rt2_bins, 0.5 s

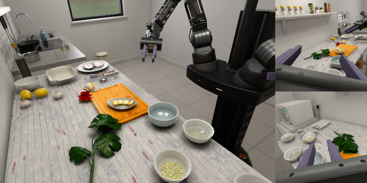R 509 -125 1133, 63 70 -35, 76 -64 8, 35. L 359 345 1171, 72 -69 -7, -66 -64 -39, 110. Camera 934 505 1394, -43 -75 -50, -85 52 -5

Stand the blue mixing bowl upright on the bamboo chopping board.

0 153 161 46 125 189 105 187 128 129 128 128 128 128 0
